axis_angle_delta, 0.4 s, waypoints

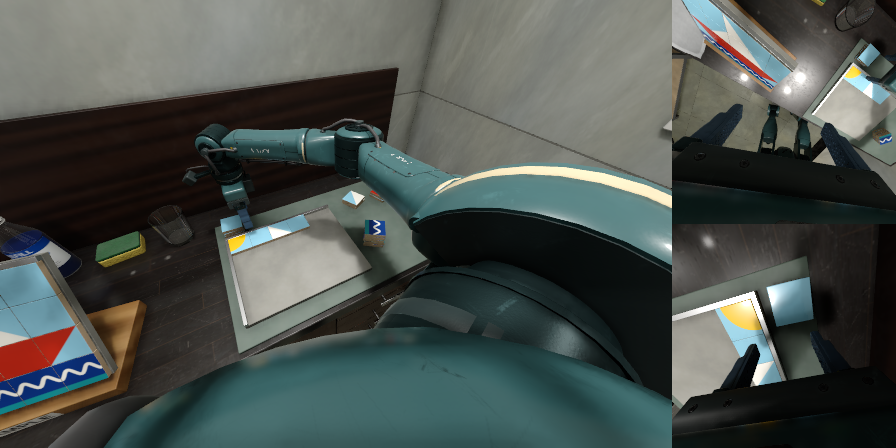R 584 -194 71, 0 -1 -100, 94 -33 1, 72. L 463 122 375, 0 0 -100, 1 -100 0, 110. Base. Head -45 46. Camera 87 -57 500, 49 -49 -72, -70 -71 0

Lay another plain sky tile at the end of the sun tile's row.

right position: 3.5 3.6 -0.1; rotation: 0.33 0.34 -0.88 0.9
left position: 0.0 0.0 0.0
base: 0.0 0.0 0.0
